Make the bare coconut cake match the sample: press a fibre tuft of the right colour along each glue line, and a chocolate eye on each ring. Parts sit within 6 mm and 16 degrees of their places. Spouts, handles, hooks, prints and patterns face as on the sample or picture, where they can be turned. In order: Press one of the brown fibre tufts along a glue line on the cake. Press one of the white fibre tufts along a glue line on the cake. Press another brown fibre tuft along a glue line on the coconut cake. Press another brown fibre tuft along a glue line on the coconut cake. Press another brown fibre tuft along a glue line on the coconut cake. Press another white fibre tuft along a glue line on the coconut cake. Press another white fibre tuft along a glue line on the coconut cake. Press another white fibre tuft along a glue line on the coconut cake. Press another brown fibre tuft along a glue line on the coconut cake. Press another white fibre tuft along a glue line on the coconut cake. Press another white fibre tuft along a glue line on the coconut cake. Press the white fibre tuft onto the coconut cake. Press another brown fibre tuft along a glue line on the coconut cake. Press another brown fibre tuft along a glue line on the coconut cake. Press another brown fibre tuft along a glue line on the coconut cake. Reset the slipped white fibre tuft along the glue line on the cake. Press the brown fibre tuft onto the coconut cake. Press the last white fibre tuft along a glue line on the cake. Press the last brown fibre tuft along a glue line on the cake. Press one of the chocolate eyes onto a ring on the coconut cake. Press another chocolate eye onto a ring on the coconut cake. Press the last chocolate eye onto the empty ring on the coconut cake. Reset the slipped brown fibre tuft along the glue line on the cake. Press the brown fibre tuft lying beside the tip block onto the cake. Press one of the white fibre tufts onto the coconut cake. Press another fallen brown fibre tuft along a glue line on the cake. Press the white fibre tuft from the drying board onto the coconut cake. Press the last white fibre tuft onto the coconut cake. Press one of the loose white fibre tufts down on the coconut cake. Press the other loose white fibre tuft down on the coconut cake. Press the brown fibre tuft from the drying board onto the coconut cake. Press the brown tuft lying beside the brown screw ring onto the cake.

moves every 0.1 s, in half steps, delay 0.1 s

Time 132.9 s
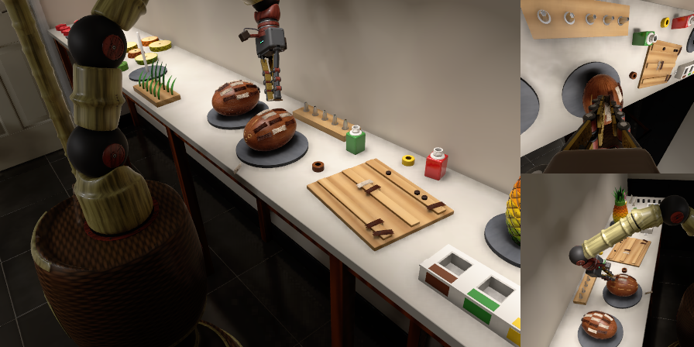C534 R497628542501582443550450429011e438525506

R492514498
R497506495
hold
hold
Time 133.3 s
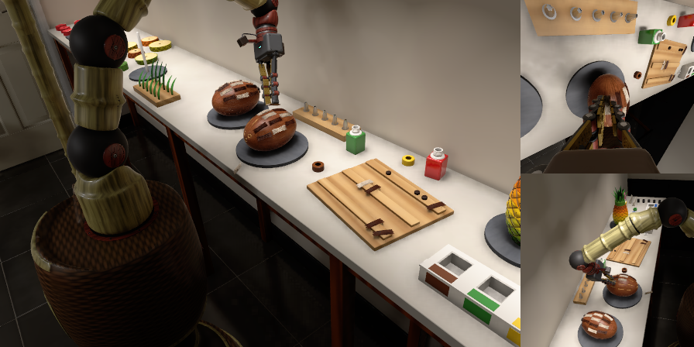C534 R496631542500582443551451429011e438526507

hold
hold
R499496496
R502496494
R502498494
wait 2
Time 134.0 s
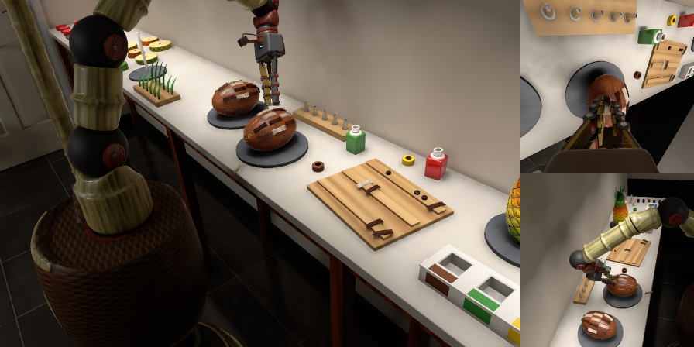C534 R497631542500582443551451429011e438526507

R499498496
R500504492
R501510488500502500500
R501510490
